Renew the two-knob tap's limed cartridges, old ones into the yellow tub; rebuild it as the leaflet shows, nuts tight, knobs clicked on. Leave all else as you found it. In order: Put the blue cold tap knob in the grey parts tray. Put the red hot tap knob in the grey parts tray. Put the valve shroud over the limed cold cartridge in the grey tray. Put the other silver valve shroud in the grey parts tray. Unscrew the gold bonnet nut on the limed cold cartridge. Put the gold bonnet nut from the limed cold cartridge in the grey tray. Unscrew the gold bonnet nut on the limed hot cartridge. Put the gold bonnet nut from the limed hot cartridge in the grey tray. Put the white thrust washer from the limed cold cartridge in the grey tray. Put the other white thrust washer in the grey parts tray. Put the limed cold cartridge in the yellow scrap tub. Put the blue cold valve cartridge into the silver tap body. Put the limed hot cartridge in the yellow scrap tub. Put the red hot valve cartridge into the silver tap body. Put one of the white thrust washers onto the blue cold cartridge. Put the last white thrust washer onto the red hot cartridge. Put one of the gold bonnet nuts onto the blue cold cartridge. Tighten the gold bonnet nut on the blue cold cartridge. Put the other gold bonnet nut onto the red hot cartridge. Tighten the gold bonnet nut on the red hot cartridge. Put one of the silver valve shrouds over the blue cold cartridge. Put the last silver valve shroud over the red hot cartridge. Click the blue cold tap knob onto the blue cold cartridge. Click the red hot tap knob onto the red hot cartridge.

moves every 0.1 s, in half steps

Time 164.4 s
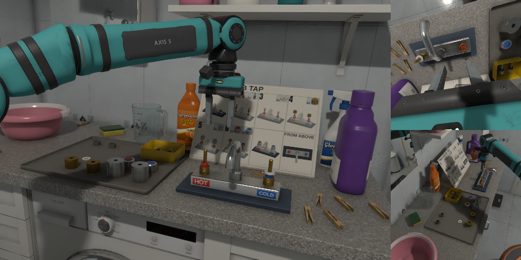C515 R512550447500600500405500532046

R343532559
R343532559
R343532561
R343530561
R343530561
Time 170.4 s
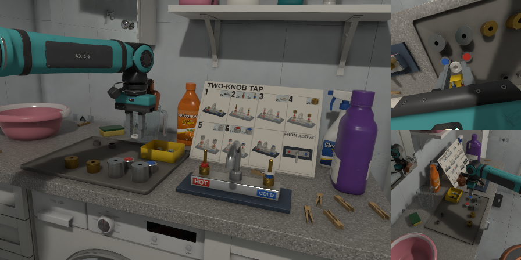C515 R457567467499600500405499532026

R650474433
R650472433
R650474433
R649476433
R647482436
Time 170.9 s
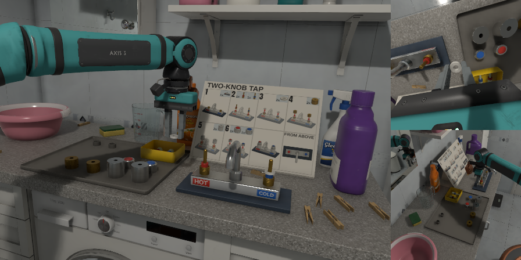C515 R488562454499600501405499532026

R638490439
R612508450
R578524463
R542524480
R518514490
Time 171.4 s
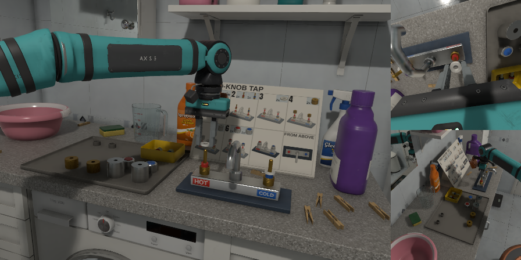C515 R506564446499600500405499532026

hold
hold
hold
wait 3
R494498500
hold
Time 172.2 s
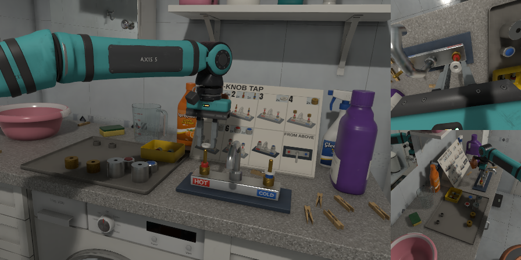C515 R507565446500600500405500532026

hold
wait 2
R497500499
R496508499
R496520499
R496532499
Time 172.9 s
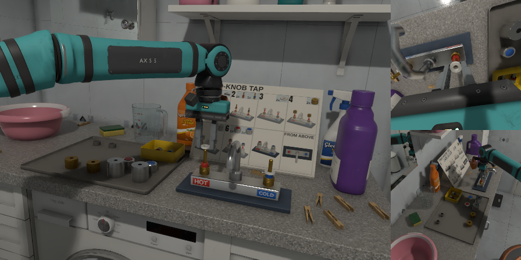C515 R507567446500600500405500532026

R497538499
R497542499
R497540499
R497534499
R497522499
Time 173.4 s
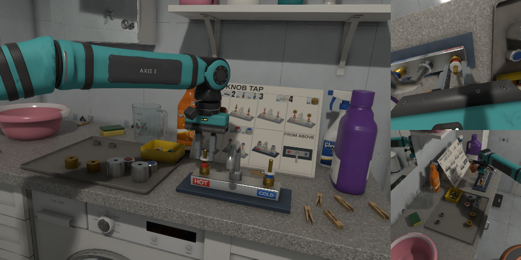C515 R507575446500600500405500532026

R497510499
hold
hold
hold
R497496499500500500531
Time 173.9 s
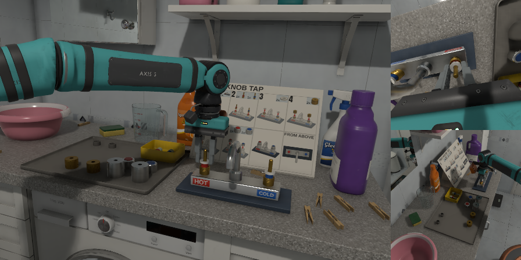C515 R507577446500600500405500532026

hold
hold
hold
R497494499
R497480499
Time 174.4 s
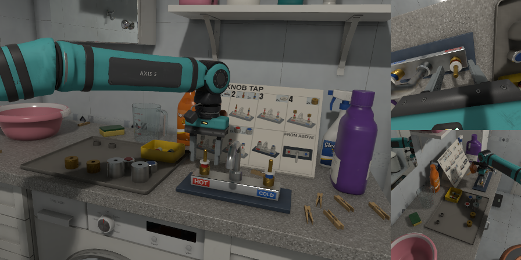C515 R507576446500600500405500532057

R497462499
R497440499
R490426501
R449430511
R402446522
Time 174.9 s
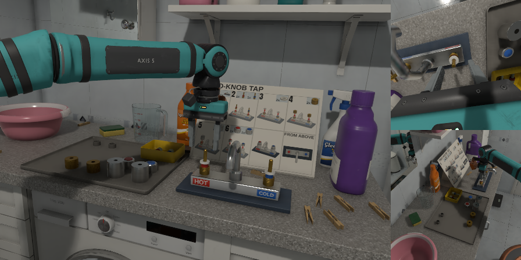C515 R505566446500600500405500532057

R358472531
R337498536
R331514535
R327522539
R327524537
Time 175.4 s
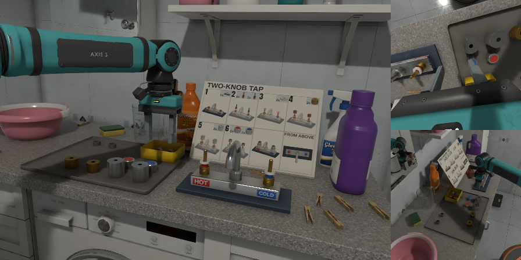C515 R475565453500600500405500532057

R327526539
R327526537
R327528537
R331532537
R341540536
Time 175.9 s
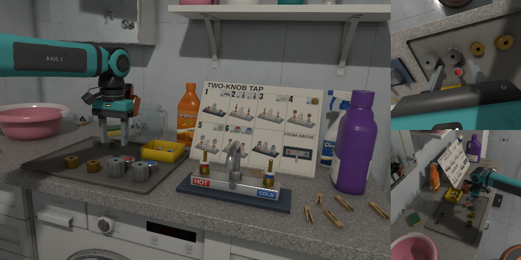C515 R440571461501600500405501532057

R374548527
R410552520
R451540510
hold
hold
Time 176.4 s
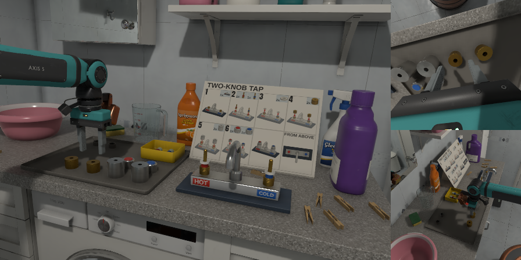C515 R422580466500600500405500532057

hold
hold
hold
hold
R501498497
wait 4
R499504496
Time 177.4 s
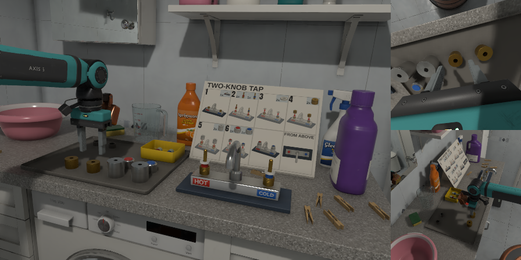C515 R422580465500600500405500532057

R501510496
R501528496
R501542497
R499550498
R499546498
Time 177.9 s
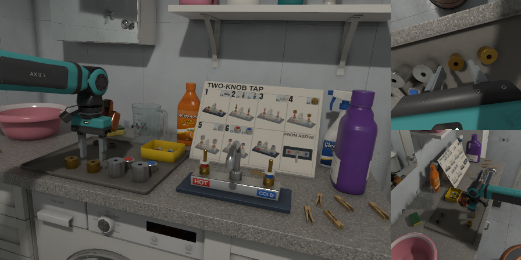C515 R422586465500600500405500532057

R499530498
hold
hold
hold
hold
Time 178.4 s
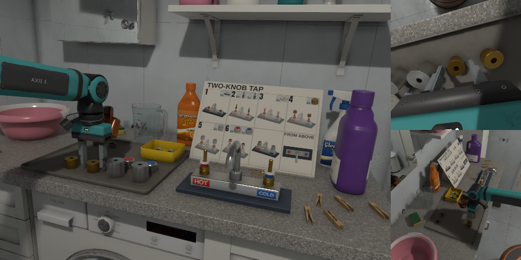C515 R422590465500600500405500532057

R497498499500500500472
hold
hold
R499498498
R499486498
R499466498
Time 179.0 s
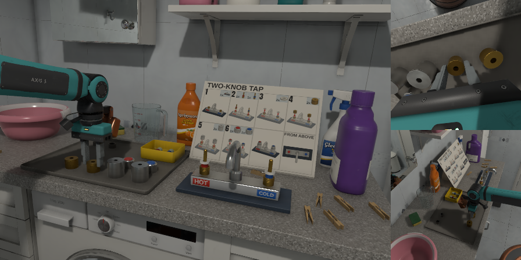C515 R422589465500600500405500532039

R499440498
R499416498
R517398494502496499500
R546390487500486500500
R585396476500476500500
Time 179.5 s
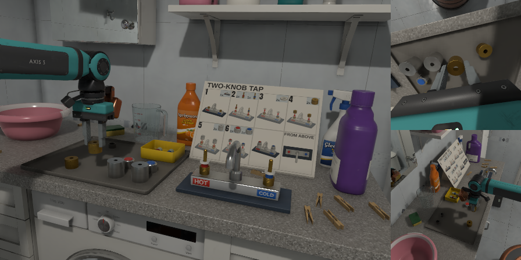C515 R425574465500600500404500529039

R619416465500470500500
R641436460499468498500
R650450457500468498500
R655456457500468498500
R656458456498468498500
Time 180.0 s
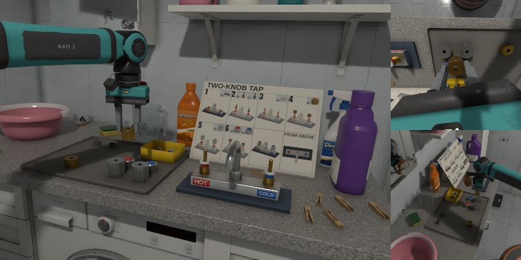C515 R455559457499600501400499506039

R657460457498468498500
R657460457498466498500
R656460458500466498500
R655460457500468498500
R656460457500468498500
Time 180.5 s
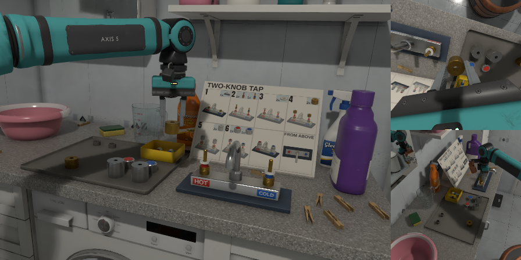C515 R486551448500600501402500483039

R656460457498468498500
R656460456498468500500
R655460456498468500500
R655460456498468499500
R654460458499468497500
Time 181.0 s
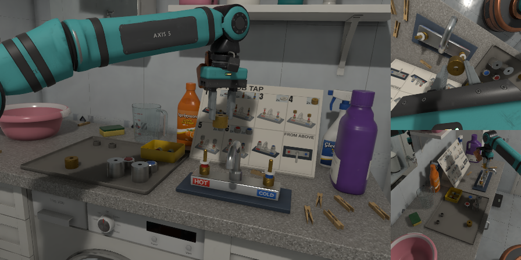C515 R518543440499600500408499461039

R654472458499468497500
R652492459501468498500
R634530463500466500500
R604576472500466500500
R564600481498472499500
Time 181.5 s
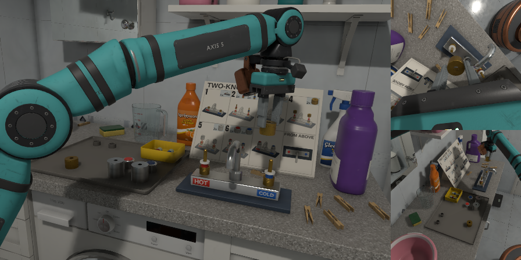C515 R546548433499600501420500440039

R530600489
R508574496
R498542499
hold
hold
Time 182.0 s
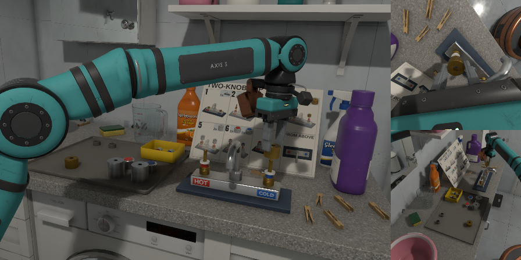C515 R549560432500600500423500437039

hold
hold
hold
hold
R494494501
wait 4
R498500499
R498506499
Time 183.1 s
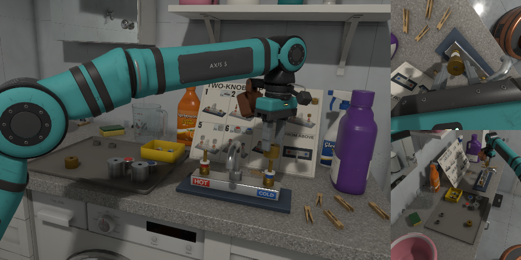C515 R548560432500600500423500437039

R498520499
R498530499
R498538499
R498542499
R496542499
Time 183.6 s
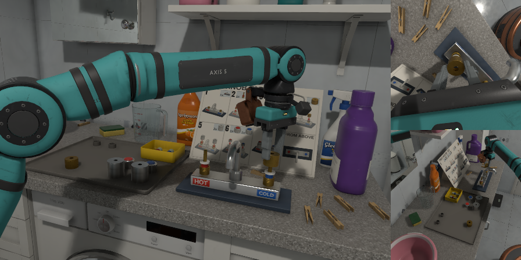C515 R549566432500600500423500437039

R496542499
R496538499
R498534499
R498522499
hold
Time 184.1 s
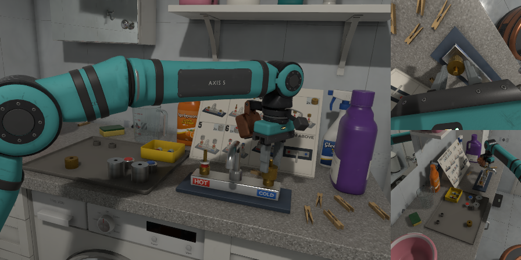C515 R549575432500600500423500437039

hold
hold
R497498500501546498500
R496498499501590498500
R496498499500628500500
